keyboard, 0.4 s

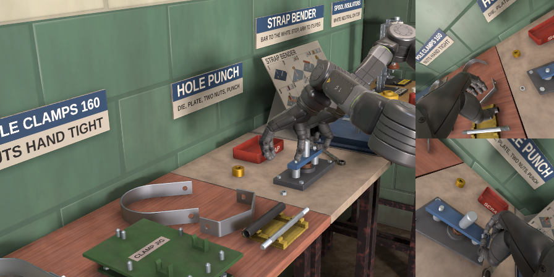R 299 547 1439, 1 100 0, -80 0 59, 3, tips 18 33 105, 19 59 107, 7 43 69, -10 41 61, -21 40 55. L 171 452 1169, 0 100 0, 93 0 -38, 46, tips 15 -16 125, 21 -77 126, 4 -78 125, -13 -78 122, -27 -80 109. Base. Camera 606, -1 33 95, 100 4 0

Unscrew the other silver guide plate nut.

R> a1 r1 w1 q38 x2 thumb 0 -1 0 index 0 1 0 middle 0 0 -4 ring 0 0 -3 little -1 0 -2 L> w1 x1
